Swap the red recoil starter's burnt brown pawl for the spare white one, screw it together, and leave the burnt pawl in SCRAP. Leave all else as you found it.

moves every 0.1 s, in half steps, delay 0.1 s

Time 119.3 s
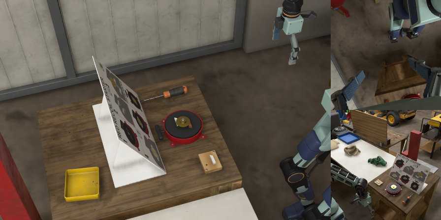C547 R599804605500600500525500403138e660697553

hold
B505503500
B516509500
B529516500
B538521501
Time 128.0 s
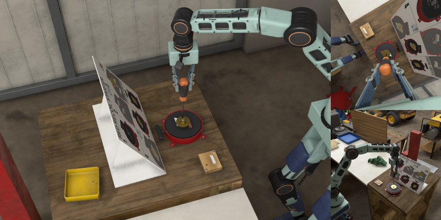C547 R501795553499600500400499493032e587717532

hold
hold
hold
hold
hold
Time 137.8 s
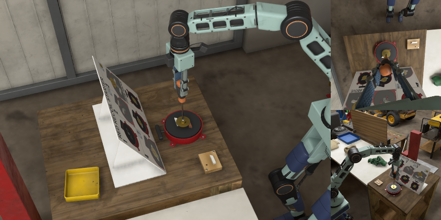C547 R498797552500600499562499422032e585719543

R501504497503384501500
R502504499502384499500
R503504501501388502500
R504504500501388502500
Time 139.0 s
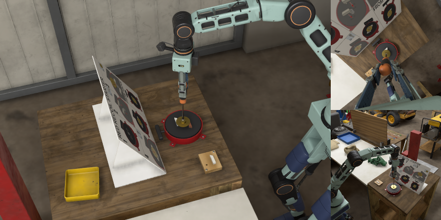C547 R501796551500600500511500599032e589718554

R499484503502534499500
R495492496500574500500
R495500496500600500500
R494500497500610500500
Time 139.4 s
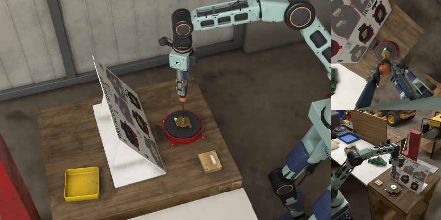C547 R500795551500600500557500582032e588718551

R493498500501612502500
R494500501500614500500
R494500501500618500500
R495500503500618500500
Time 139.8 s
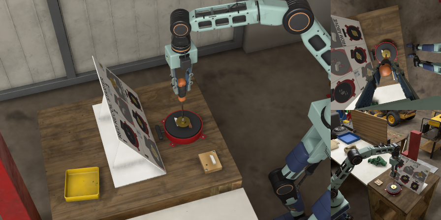C547 R499795551500600500600500510032e586718547

R496500505501616502500
R497498506501614502500
R499498505500616500500
R500500507500616500500
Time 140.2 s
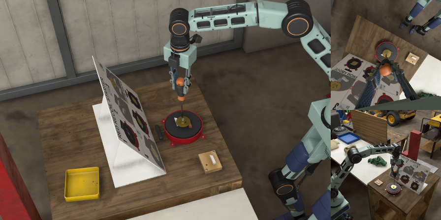C547 R498795553500600500562500422032e586718543

R501500506500616500500
R503500505500614500500
R505500504500616500500
R506500506500616500500
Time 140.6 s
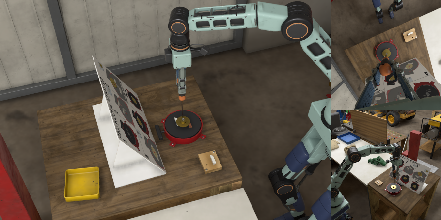C547 R498795554500600500492500400032e586718539

R506498503500616500500
R505498501500614500500
R507500500500614500500
R507500500500616500500
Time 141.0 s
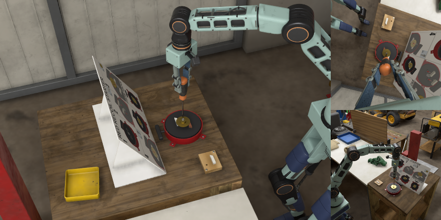C547 R500795554500600500418500443032e586717535

R506500499500616500500
R506500494500614500500
R505500493500614500500
R503498494502614499500
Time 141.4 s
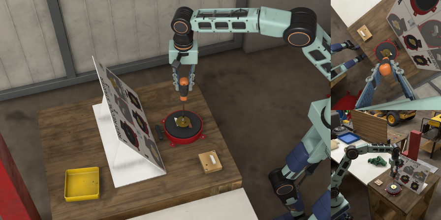C547 R501795553500600500407500537032e587717530

R501500495502614499500
R500500493500616500500
R500500493500614500500
R499500494500612500500
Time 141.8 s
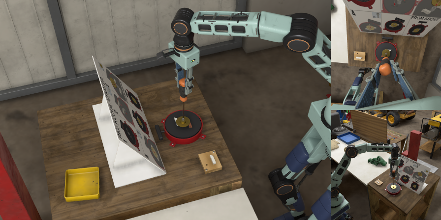C547 R501795552500600500459500591032e586718525

R497500495500592500500
R498500497500566500500
R500500500500534500500
R500502500500510500500
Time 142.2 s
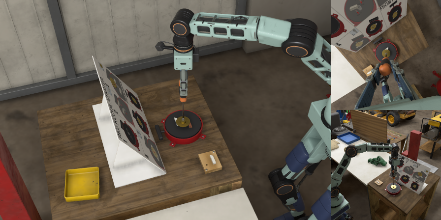C547 R501795551500600500510500600032e585720522

R500500500500502500500
hold
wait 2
R498502501
R498506501
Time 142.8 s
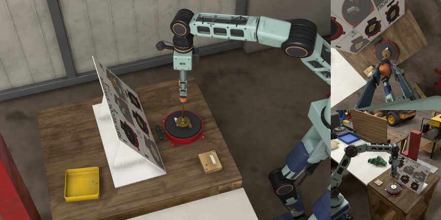C547 R501795551500600500510500599032e584720522

R498512501
R500514500
R500510500
hold
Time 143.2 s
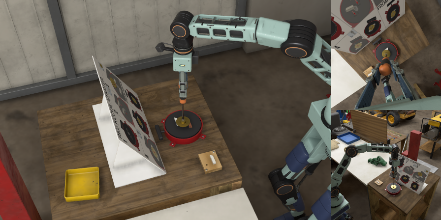C547 R501797551500600500510500599032e584720522

hold
R501506502500462500500
R502506503500422500500
R500506504500400500500
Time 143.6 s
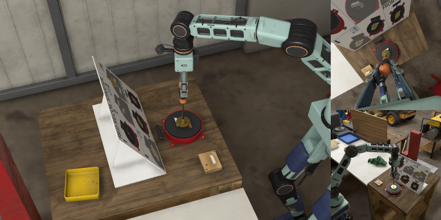C547 R501797552499600500482500598032e585719524

R500506504500390500500
R499506505500386500500
R499506505500386500500
R497504506500384500500
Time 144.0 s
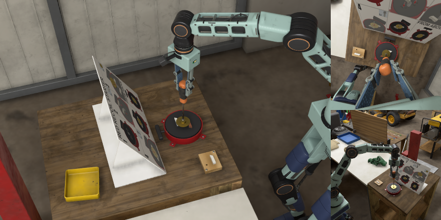C547 R501797553500600500415500552032e586718529

R497504506500386500500
R496504505500384500500
R496504505500386500500
R497504502500386500500
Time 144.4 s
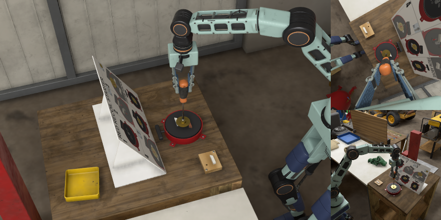C547 R500797553500600500405500469032e586718534

R497504502500386500500
R497504502500386500500
R496504500500386500500
R496504500502384499500
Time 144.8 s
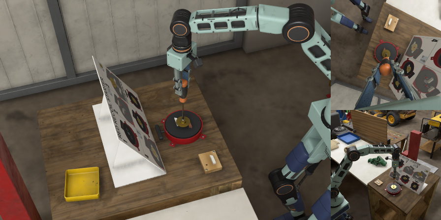C547 R499797553500600499460499408032e586718538

R495504499502384499500
R497504499500386500500
R499504498500384500500
R499504498500386500500
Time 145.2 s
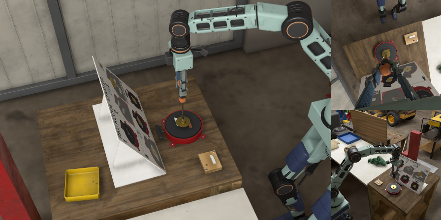C547 R499797552500600499544500410032e586718542

R499504498502384499500
R502504499500386500500
R502504499500384500500
R502504499500386500500
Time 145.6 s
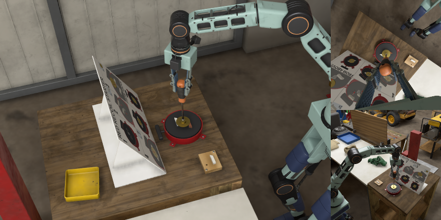C547 R499797551500600499597500475032e586718546

R502504499502386499500
R504504500501388502500
R505504501500384500500
R504504502500386500500
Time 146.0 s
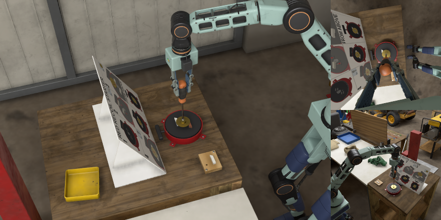C547 R500797551500600500582500557032e587718550

R505504504502388499500
R505504504502394499500
R503502505502408499500
R503494505502446499500
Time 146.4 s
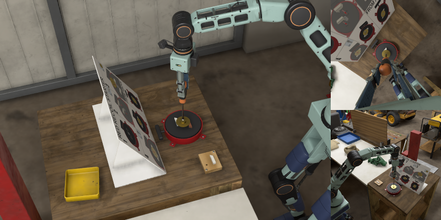C547 R500797551500600500518500598032e588718554

R502484503502488499500
R499484503502538499500
R495494496500576500500
R495498496500598500500
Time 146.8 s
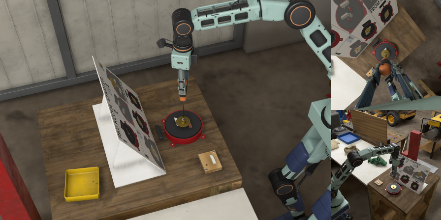C547 R500795551500600500539500592032e588718552

R496498498500608500500
R495500499501616502500
R494500501501616502500
R497498502500614500500
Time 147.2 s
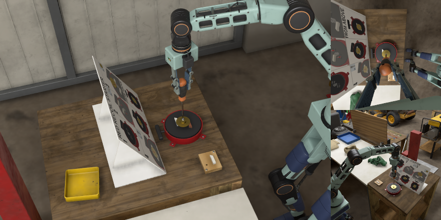C547 R499795551500600500595500531032e587718548

R498498504500614500500
R498500504500614500500
R498500504500614500500
R499500505500614500500
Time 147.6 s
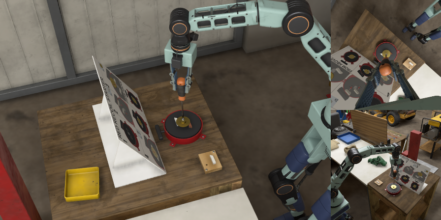C547 R499794552500600500585500447032e586718544

R500500504500614500500
R502500503500618500500
R502498503500616500500
R502498503500614500500
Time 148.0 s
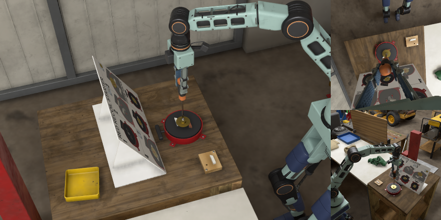C547 R499794553500600500513500401032e586718540

R504500502502614499500
R505500501502616499500
R505500501500614500500
R505500501500618500500
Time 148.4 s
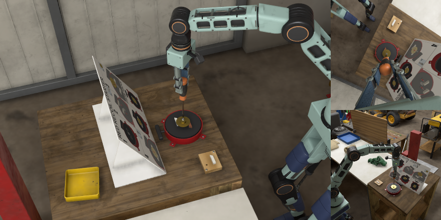C547 R500794554500600500432500426032e586717536

R504500500500616500500
R505500497500614500500
R504500495500612500500
R502498496500616500500
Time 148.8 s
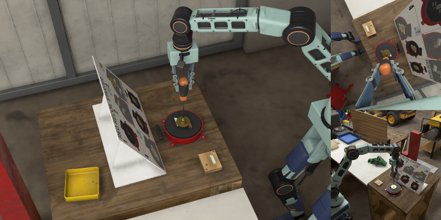C547 R501794553500600500400500505032e586717532

R502500496502616499500
R502500496502614499500
R501500495500614500500
R499500494500618500500
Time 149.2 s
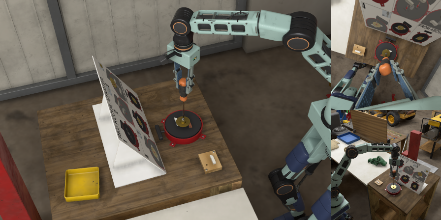C547 R501794552500600500449500586032e586718527

R497500495500614500500
R498500497502592499500
R499500498502564499500
R499500498500536500500
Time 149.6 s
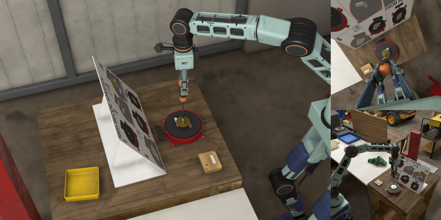C547 R501794551500600500505500600032e584720523

R500500500
hold
R500500500500500500500
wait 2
R498500501
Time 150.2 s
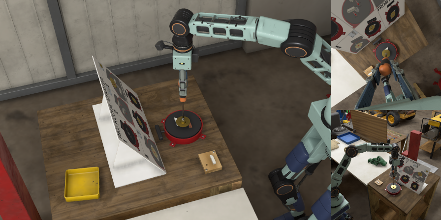C547 R501795551500600500510500599032e584720523

R497504499
R497512499
R500516500
R500510500
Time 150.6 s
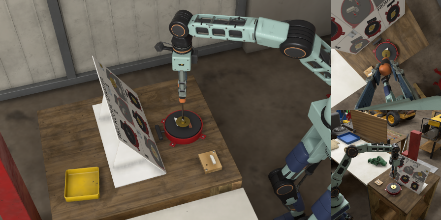C547 R500797552500600500510500599032e583721522

hold
R500506500
hold
R500506500500494500500
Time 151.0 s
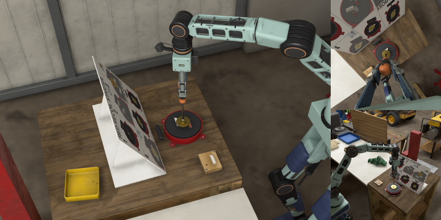C547 R500797552500600500510500599032e584720522

R500506500500462500500
R501506502500426500500
R502506503500404500500
R500506504500392500500
